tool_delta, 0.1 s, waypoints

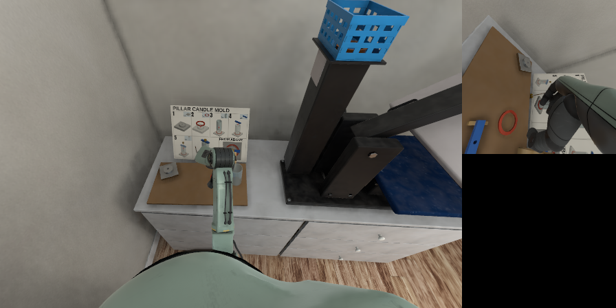R -88 675 526, 24 90 37, -84 0 54, 37, tips 20 17 143, 20 94 140, 8 52 90, -13 48 80. Base. Camera 815, 0 75 66, 100 0 0

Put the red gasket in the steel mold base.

R519497556493488488495t500504499i501494499m500500498r500500498 B501500499
